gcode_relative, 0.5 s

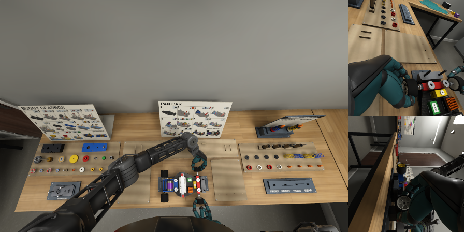R 13 -146 48, 87 19 -46, -3 94 35, 38, tips 15 19 124, 24 72 126, 6 72 125, -10 43 56. L 194 -145 48, -73 21 -65, -3 94 34, 38, tips 16 -19 124, 24 -73 125, 6 -72 125, -10 -43 56. Base. Head 0 69. Camera 216 0 887, 36 0 -93, 0 -100 0

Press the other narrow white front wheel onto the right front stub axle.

T1 G91 G1 X5.8 Y0.2 Z0.0 A0.0 B0.0 C0.0 S23.0
T2 G91 G1 X-6.1 Y0.2 Z-0.3 A0.0 B0.0 C0.0 S23.8
